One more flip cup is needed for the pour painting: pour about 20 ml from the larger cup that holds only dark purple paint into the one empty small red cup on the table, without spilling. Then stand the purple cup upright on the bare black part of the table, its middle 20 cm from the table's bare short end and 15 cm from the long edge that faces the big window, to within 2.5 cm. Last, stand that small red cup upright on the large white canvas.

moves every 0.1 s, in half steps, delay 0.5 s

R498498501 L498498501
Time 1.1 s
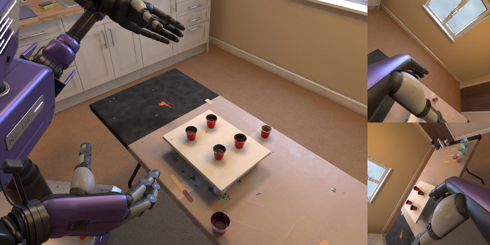C542 R456640365507526596589541482168t526482716i537682718m507683719r478684713l451681680e374709254 L485604511580529448461460417168t526519716i537318718m507317719r478316713l451319680e389608626

hold
Li502500500m501500500r500518502l500504502
L496498499i503500500m502500500r501572489l503539511
Li504500500m503500500r503602448l510593492
Lm503500500r504585407l513604443
Lr503537421l509564421
Lr501506460l502516440
Ll500499478
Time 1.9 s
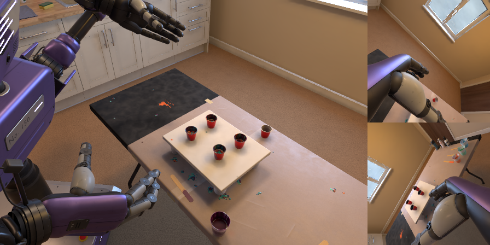C542 R456640366507526596589541482168t526482716i537682718m507683719r478684713l451681680e374709254 L485604511580529448461460417168t526518716i539318718m508317719r478346714l452332686e389608627

Lt500499500i500502501m500501500r501500497l501498491
L503504488502504499500t500491502i500512501m500509500l501499495
L510514469507510498500t500486502i500514501m500512500
L519528449511518499500t500486501i500511500m500512500
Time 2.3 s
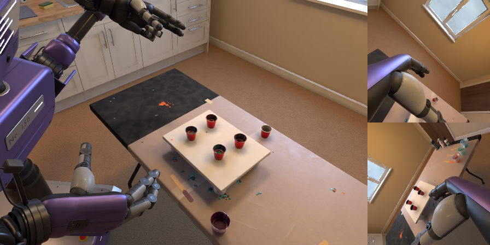C542 R456640366507526596589541482168t526482716i537682718m507683719r478684713l451681680e374709254 L485604511580529448461460417168t526519716i541318718m511317719r482430619l463433614e389608626

L527540433513526497500t500492500i500510499m500512500
R498498500 L531544423514530495500i500511500m500512500e539522485
L530546419516532496500i500511500m500512500e539520483
L529544417516532496500t500497498i501513500m500512500e544522480
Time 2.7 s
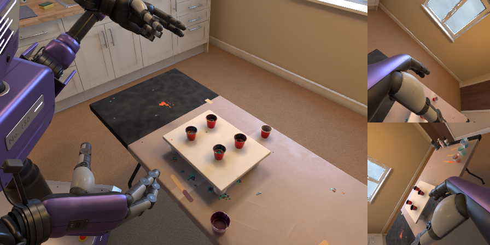C542 R456640366507526596589541482168t526482716i537682718m507683719r478684713l451681680e374709254 L486605508579530446458463418158t526511718i541330720m511325719r483430616l463432605e390608626

L530544419516530496500t500490500i500511500m500512500e549524477
L532544419514530495500t500488500i500512500m500512500e549524475
L533544417514532495500t500489500i500512500m500512500e548524473
L533544416514532495500t500490500i500511500m500512500e551524469
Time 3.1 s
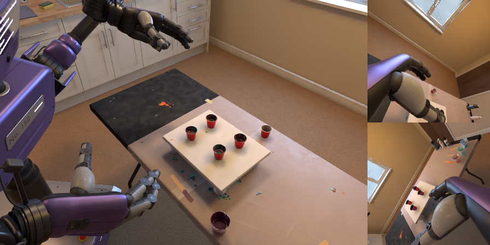C542 R456640366508527596589541482168t526482716i537682718m507683719r478684713l451681680e374709254 L493616491566536435440473424135t526502718i541343720m511341719r483430616l463432605e397610623

L533546417514530495500t500489500i500505500m500505500e554524464
L533544417514530495500t500489500i500503500m500505500e555524462
L533542416514530495500t500489500i500501500e557520454
L533542416514528495500t500501500m500501500e558518448
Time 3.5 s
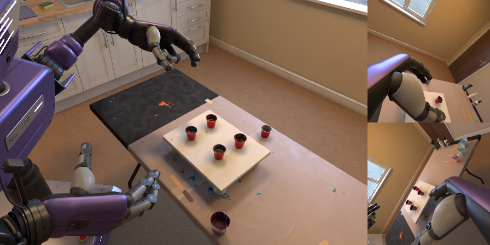C542 R456640365508526596589541482168t526482716i537682718m507683719r478684713l451681680e374709254 L499626472551544426424483438107t527490718i541359719m511356719r483430616l463432605e405613617

L533544416514528495500t500494499i500504499m500505499r500499497l501499497e559520445
L533544416512528495500t500496500i500501500m500501500r500499500l501500500e558520442
L536540414512528493500i500499500e557516436
R496498499 L536542414514528493500t500495500i500501500m500501500r499500500l500501500
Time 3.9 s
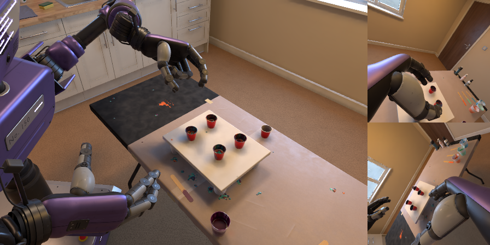C542 R456640366508527596589541482168t526482716i537682718m507683719r478684713l451681680e374709254 L506637453533553422410492456086t526477718i541365720m511364719r483430616l463432605e415615609

L536542414512526493500t500499500i500499500m500499500r499500500l499500500
L534544414512526493500l500499500
L534542412512526493500r500500501l501500500
L536542412512526493500l501500500e555520402
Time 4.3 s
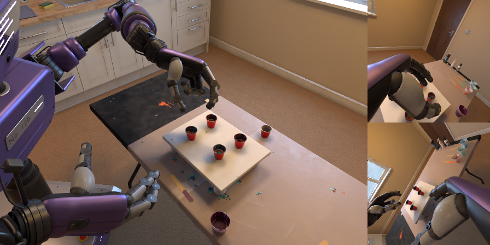C542 R456640366508527596589541482168t526482716i537682718m507683719r478684713l451681680e374709254 L512648434515562423402497478080t527472718i541367719m511366719r483429615l463432604e425615597

L536542412512524493500e552524400
L536542412512524493500
L535544410513524491500
L535544408513522491500
